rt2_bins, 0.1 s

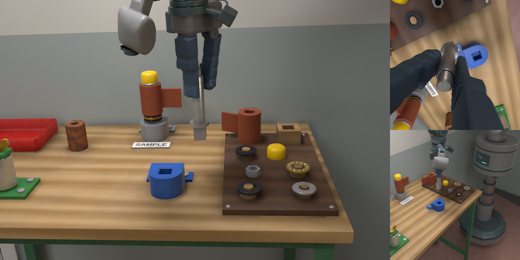R 686 149 171, -1 -1 -100, 43 90 -1, 21. Camera 424 831 399, 33 -86 -39, -94 -34 -5

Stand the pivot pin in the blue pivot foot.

0 137 141 126 128 127 128 255
